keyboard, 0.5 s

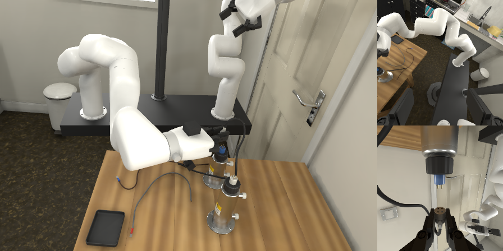R 138 461 603, 86 6 50, -50 0 87, 18. L 166 234 926, -76 63 -16, -43 -29 86, 89. Camera 668, 6 59 81, 99 -11 0

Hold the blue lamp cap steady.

R> d6 f17 w1 l1 x18
